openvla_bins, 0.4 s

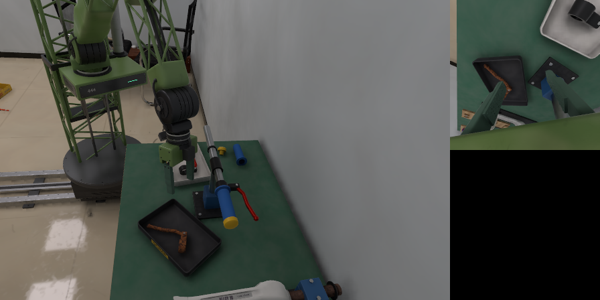R -131 99 811, -3 90 44, 52 -36 77, 79. Camera 694, 12 -77 -63

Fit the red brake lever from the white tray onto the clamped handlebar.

120 97 163 112 168 138 194
